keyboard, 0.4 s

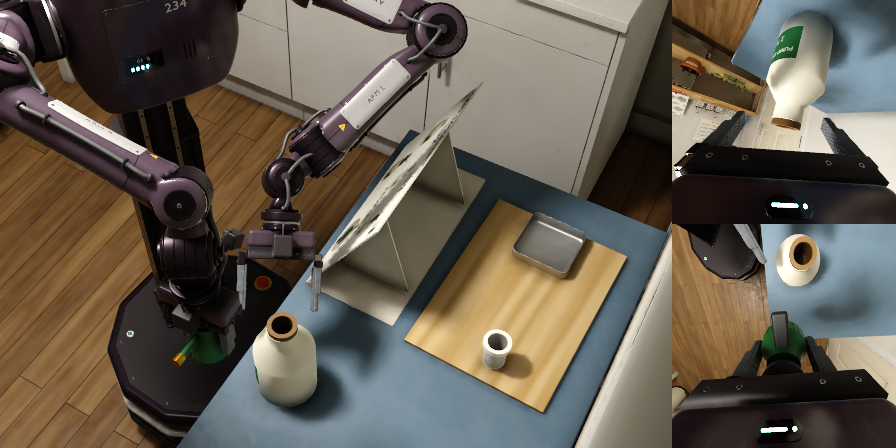R -198 1179 719, 1 100 0, 89 0 -46, 60. L -105 1295 853, -4 58 -81, 98 16 7, 110. Base. Camera 1487, -1 79 62, 100 1 0

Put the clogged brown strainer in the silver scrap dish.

R> x10 L> d1 r14 s6 i8 l3 x36
